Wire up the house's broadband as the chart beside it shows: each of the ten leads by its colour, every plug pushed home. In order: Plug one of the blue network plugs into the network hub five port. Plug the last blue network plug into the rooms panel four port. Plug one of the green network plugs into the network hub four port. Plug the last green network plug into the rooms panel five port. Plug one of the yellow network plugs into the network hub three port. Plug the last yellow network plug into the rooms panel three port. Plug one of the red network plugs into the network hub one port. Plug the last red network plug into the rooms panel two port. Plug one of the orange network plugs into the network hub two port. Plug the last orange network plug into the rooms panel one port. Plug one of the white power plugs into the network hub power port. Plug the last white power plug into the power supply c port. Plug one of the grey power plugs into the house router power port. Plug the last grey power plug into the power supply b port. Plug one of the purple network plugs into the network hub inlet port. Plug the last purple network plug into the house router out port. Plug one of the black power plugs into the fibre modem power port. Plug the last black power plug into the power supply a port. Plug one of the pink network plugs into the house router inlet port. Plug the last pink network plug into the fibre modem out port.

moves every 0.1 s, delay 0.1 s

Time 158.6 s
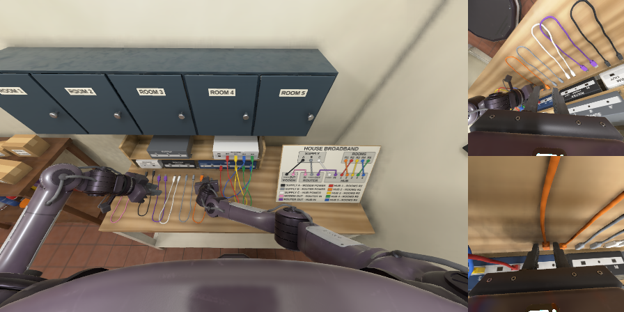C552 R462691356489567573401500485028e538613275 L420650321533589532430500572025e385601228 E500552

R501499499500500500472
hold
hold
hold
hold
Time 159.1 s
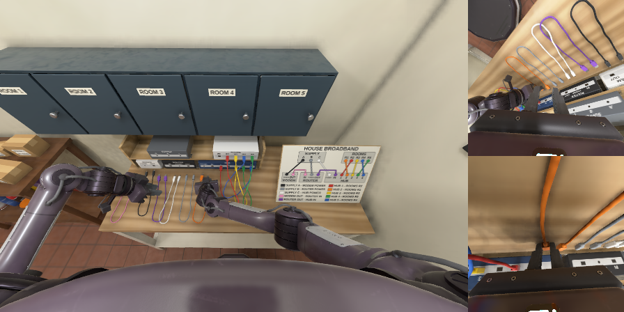C552 R462692356489567573401500485015e538613275 L420650321533589532430500572025e385601228 E500552

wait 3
R502483499
R503467499
R507459500500501500500
R511457501501502500500
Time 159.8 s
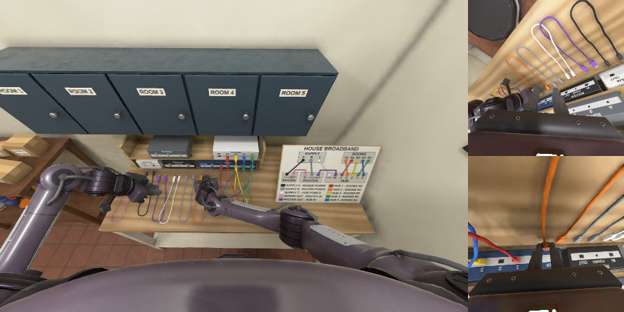C552 R463685356488568573401500485014e543614276 L420650321533589532430500572025e385601228 E500552

R515454502501503500500
R519454501500503500500e526495510
R525455501500504500500
R530457502501505500500
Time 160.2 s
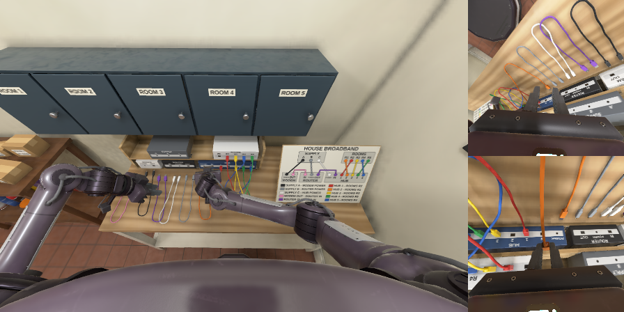C552 R468665356491567573401499488014e554612280 L420650321533589532430501572025e385601228 E500552

R534464503501505500500
R537472503500506500500
R536487502500506500500
R533502502500505500500
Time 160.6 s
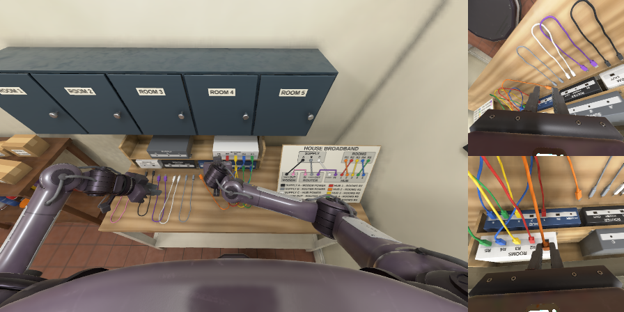C552 R482650357496567574400499495014e567610281 L420650321533589532430500572025e385601228 E500552

R526518502500504500500
R518529501500503500500
R511536500501502499500
R505537501
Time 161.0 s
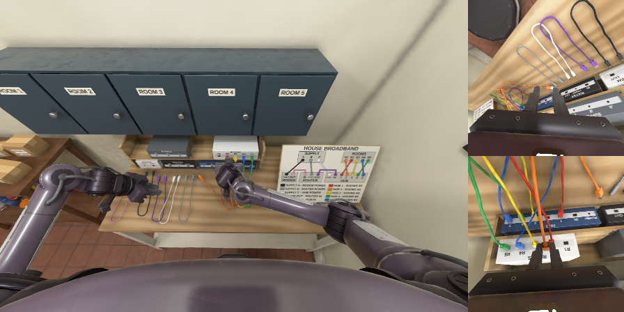C552 R493656358501567574400499501014e572611278 L419650321533589532430500572025e385601228 E500552

R500536500500500500500e489505497
R498534501e487505497
R495530503e483505498
R493526504
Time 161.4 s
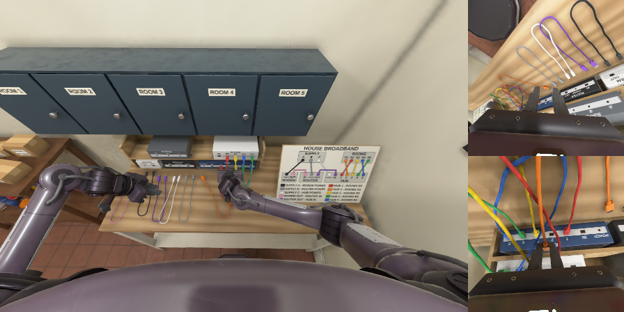C552 R494672359502567575400500502014e568613276 L419650321533589532430500572025e385601228 E500552

R492518505
R493512506
R496507505
R499504503
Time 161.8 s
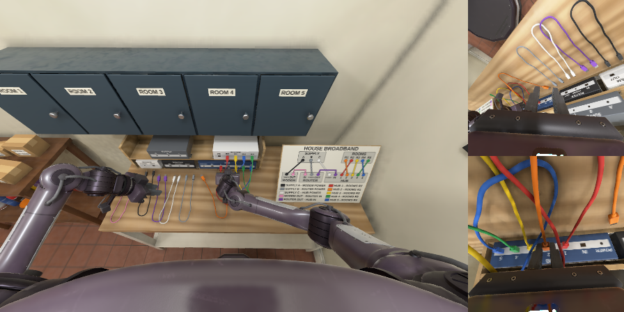C552 R491681362502567574400500502014e561614276 L420650321533589532430500572025e385601228 E500552

hold
R501499500
hold
hold
R501499503499500500500
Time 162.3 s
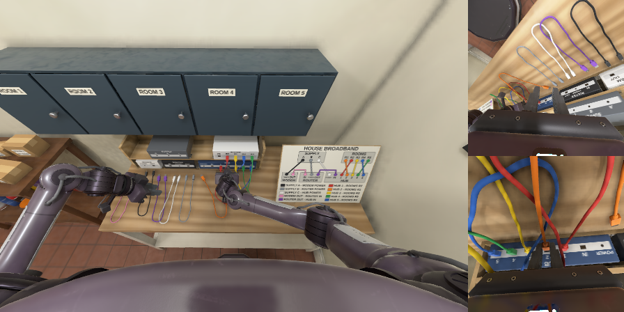C552 R490682363501567574400500502014e560615276 L420650321533589532430500572025e385601228 E500552

R501499506
R501499507
R501499507500499500500
R501498508
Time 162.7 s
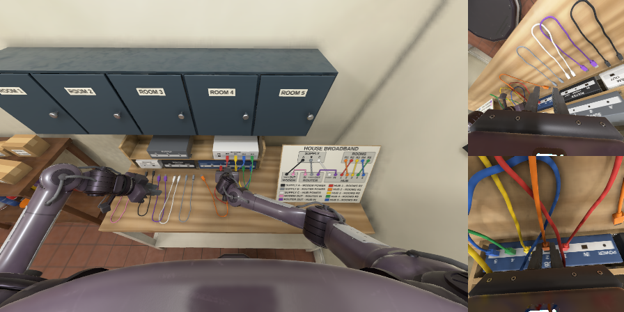C552 R490683365502568574400500502014e559614277 L420650321533589532430500572025e385601228 E500552

R501499508
R501499510
R501499510
R501499511
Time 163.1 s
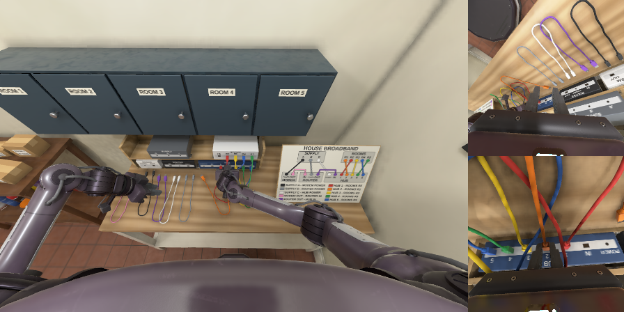C552 R490683369501568573400500501014e557614278 L420650321533589532430500572025e385601229 E500552

R501499511
R501499509
hold
R501499508
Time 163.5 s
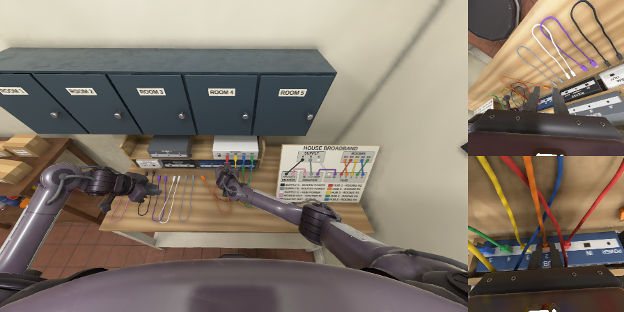C552 R490683370501568573400501501014e556614279 L420650322533589532430500572025e385601230 E500552

R501499506
hold
hold
hold
